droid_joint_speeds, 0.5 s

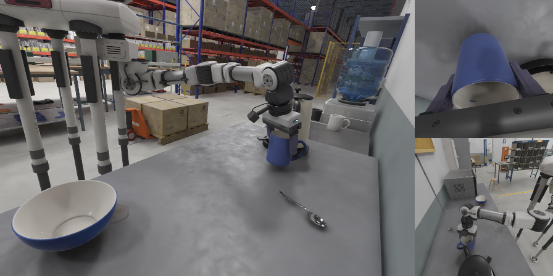R joints 19 103 96 54 96 93 89, 777 -452 81, 32 11 -94, -34 94 0, 79. Torso joints 606. Camera 452 -1009 321, 14 92 -37, 99 -11 8

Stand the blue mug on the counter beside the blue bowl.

[0.00, 0.02, -0.01, -0.01, -0.01, 0.01, 0.01, 0.37, 0.000]
